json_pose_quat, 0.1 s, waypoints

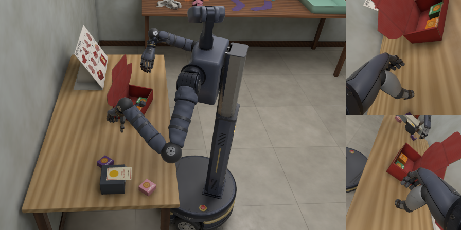R 433 -248 925, 0 3 -100, -2 100 3, 43, tips 15 17 124, 21 76 125, 4 76 125, -13 77 122, -28 78 110. L 406 309 908, 6 8 -100, -72 70 1, 75, tips 15 -2 124, 21 -92 126, 4 -92 125, -13 -93 121, -28 -94 108. Base. Camera -214 1536 2069, 20 -75 -62, -96 -29 4
{"right": {"position": [0.433, -0.248, 0.925], "rotation": [0.000, -0.008, 1.000, 0.013], "gripper": 0.043, "thumb": [0.015, 0.017, 0.124], "index": [0.021, 0.076, 0.125], "middle": [0.004, 0.076, 0.125], "ring": [-0.013, 0.077, 0.122], "little": [-0.028, 0.078, 0.110]}, "left": {"position": [0.406, 0.309, 0.908], "rotation": [0.042, -0.388, 0.921, 0.025], "gripper": 0.075, "thumb": [0.015, -0.002, 0.124], "index": [0.021, -0.092, 0.126], "middle": [0.004, -0.092, 0.125], "ring": [-0.013, -0.093, 0.121], "little": [-0.028, -0.094, 0.108]}, "base": [0.000, 0.000, 0.000]}

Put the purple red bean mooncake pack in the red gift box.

{"right": {"thumb": [0.015, 0.017, 0.125], "ring": [-0.013, 0.076, 0.122], "little": [-0.028, 0.079, 0.109]}, "left": {"position": [0.405, 0.386, 0.902], "rotation": [0.050, -0.487, 0.871, 0.036], "middle": [0.004, -0.093, 0.125], "little": [-0.028, -0.094, 0.107]}}
